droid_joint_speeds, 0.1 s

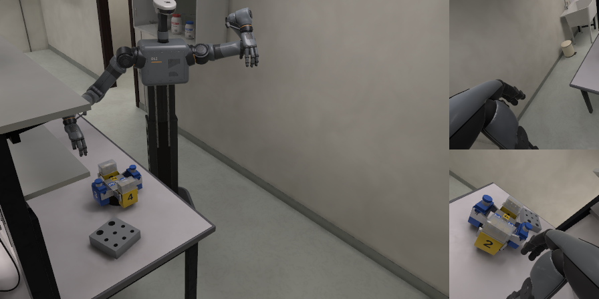R joints -12 38 25 107 58 -73 -27, 450 -514 210, 2 0 -100, 96 26 2, 72, tips 17 2 124, 28 91 125, 6 91 125, -13 40 67. L joints 54 93 -8 114 93 -96 39, 504 336 658, 0 0 -100, -100 0 0, 96, tips 17 13 122, 29 -106 123, 6 -107 125, -18 -107 121. Torso joints 915. Base. Camera 2167 -373 1238, -79 30 -53, 32 95 6

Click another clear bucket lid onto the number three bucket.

[-0.28, 0.03, 0.49, -0.24, 0.25, 0.00, -0.20, 0.25, 0.000, 0.000, 0.000, 0.000, 0.000, 0.000, 0.000, 0.000, 0.000, 0.000, 0.000, 0.000, 0.02, -0.01, -0.01, 0.01, 0.00, -0.01, 0.02, 0.00, 0.000, 0.000, 0.000, 0.000, 0.000, 0.000, 0.000, 0.000, 0.000, 0.000, 0.000, 0.000, 0.000, 0.000, 0.000, 0.00]
